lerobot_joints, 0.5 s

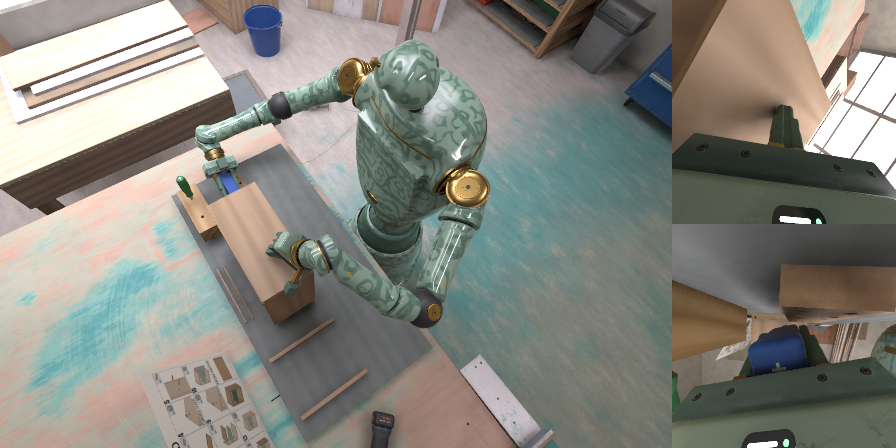R joints 47 39 -27 49 147 -109 98, 540 -307 62, 9 91 -41, -96 -2 -27, 42. L joints 77 35 -49 103 104 -88 114, 558 73 305, 36 -62 -69, 34 -60 72, 0. Torso joints 312. Base. Camera 647 444 1183, -28 -35 -89, -83 56 4
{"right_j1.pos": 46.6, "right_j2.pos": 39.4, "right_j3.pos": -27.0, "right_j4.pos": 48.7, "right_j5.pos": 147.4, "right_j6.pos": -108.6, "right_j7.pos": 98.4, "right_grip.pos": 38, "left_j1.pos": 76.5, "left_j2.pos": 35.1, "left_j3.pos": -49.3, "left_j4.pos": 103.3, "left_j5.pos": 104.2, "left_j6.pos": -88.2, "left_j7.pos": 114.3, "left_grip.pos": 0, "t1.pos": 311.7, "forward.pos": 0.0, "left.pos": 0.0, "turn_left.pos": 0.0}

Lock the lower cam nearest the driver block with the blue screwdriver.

{"right_j1.pos": 46.2, "right_j2.pos": 39.5, "right_j3.pos": -27.0, "right_j4.pos": 49.7, "right_j5.pos": 147.3, "right_j6.pos": -108.0, "right_j7.pos": 98.8, "right_grip.pos": 29, "left_j1.pos": 76.2, "left_j2.pos": 34.9, "left_j3.pos": -50.0, "left_j4.pos": 102.7, "left_j5.pos": 104.2, "left_j6.pos": -88.7, "left_j7.pos": 114.2, "left_grip.pos": 0, "t1.pos": 311.2, "forward.pos": 0.0, "left.pos": 0.0, "turn_left.pos": 0.0}
